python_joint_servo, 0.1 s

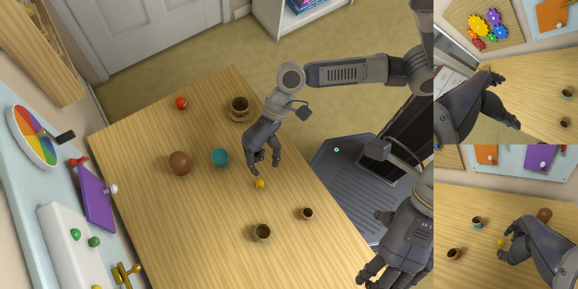R joints 68 -17 -15 100 41 -63 -26, 373 -306 83, 26 46 -85, 87 -50 0, 23, tips 14 21 124, 15 73 126, 6 44 74, -10 41 64, -21 40 59. L joints -64 36 27 97 -42 -96 36, 463 -47 289, 3 -7 -100, -97 -25 -1, 96, tips 15 12 123, 21 -106 124, 4 -106 125, -13 -107 122, -28 -104 102. Torso joints 665. Camera 659 -184 898, -30 -29 -91, -60 80 -6
right.servo_j([1.191, -0.300, -0.259, 1.750, 0.710, -1.103, -0.460])
right.gripper.move(0.023)
right.move_thumb(0.014, 0.021, 0.124)
right.move_index(0.015, 0.073, 0.126)
right.move_middle(0.006, 0.044, 0.074)
right.move_ring(-0.010, 0.041, 0.064)
right.move_little(-0.021, 0.040, 0.059)
left.servo_j([-1.120, 0.634, 0.469, 1.690, -0.734, -1.681, 0.633])
left.gripper.move(0.096)
left.move_thumb(0.015, 0.012, 0.123)
left.move_index(0.021, -0.106, 0.124)
left.move_middle(0.004, -0.106, 0.125)
left.move_ring(-0.013, -0.107, 0.122)
left.move_little(-0.028, -0.104, 0.102)
torso.move(0.665)

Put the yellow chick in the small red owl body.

right.servo_j([1.200, -0.215, -0.226, 1.695, 0.737, -1.147, -0.472])
right.move_thumb(0.014, 0.020, 0.124)
right.move_ring(-0.011, 0.041, 0.065)
left.servo_j([-1.120, 0.633, 0.469, 1.691, -0.734, -1.682, 0.632])
